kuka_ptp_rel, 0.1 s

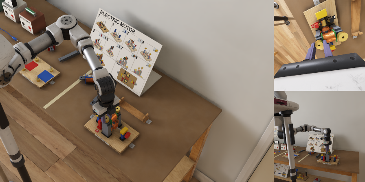R joints 1 95 93 116 87 85 162, 472 -379 949, 0 0 -100, 99 -14 0, 26. Torso joints 689. Base. Camera -206 -1012 2277, 52 37 -77, 63 -78 5

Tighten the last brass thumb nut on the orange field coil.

PTP_REL {A1 0.04, A2 0.03, A3 0.04, A4 0.00, A5 0.03, A6 -0.02, A7 0.36}
GRIP(40.5)
